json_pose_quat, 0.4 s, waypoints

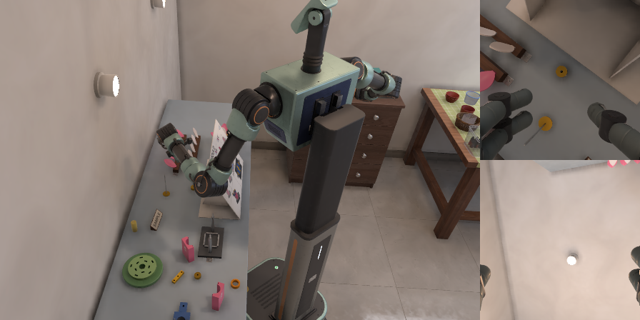R 431 -569 1149, 85 52 -7, -52 85 2, 126, tips 0 -75 146, 12 74 147, -12 74 147. L 452 281 1012, 13 -35 -93, -98 8 -16, 51, tips 0 35 146, 12 -33 147, -12 -33 147. Base. Camera -760 979 2192, 59 -50 -64, -62 -79 5
{"right": {"position": [0.431, -0.569, 1.149], "rotation": [0.654, -0.193, 0.706, 0.192], "gripper": 0.126, "thumb": [0.000, -0.075, 0.146], "index": [0.012, 0.074, 0.147], "middle": [-0.012, 0.074, 0.147]}, "left": {"position": [0.452, 0.281, 1.012], "rotation": [0.069, 0.655, -0.732, 0.174], "gripper": 0.051, "thumb": [0.000, 0.035, 0.146], "index": [0.012, -0.033, 0.147], "middle": [-0.012, -0.033, 0.147]}, "base": [0.000, 0.000, 0.000]}

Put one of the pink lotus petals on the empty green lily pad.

{"right": {"rotation": [0.654, -0.194, 0.705, 0.192]}, "left": {"position": [0.452, 0.282, 1.012], "index": [0.012, -0.034, 0.147], "middle": [-0.012, -0.034, 0.147]}, "base": [0.035, 0.040, -0.165]}
